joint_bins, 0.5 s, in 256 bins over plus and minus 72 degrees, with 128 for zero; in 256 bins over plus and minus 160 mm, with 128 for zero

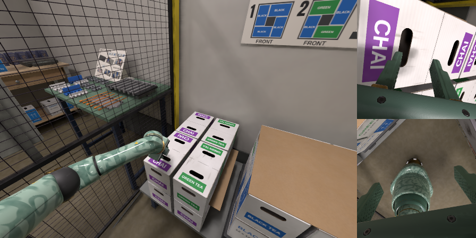R joints 51 137 -36 132 -82 90 -158, 272 -449 742, 0 1 -100, -65 -76 0, 110. L joints 59 34 -56 84 52 -79 -36, 663 251 456, 55 6 -83, 82 -22 53, 44. Torso joints 224. Base. Head 17 33. Camera 202 26 997, 80 25 -55, 29 -96 0

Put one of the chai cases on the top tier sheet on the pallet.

128 128 128 128 128 128 128 255 129 124 127 117 125 136 122 102 128 128 128 128 128 128
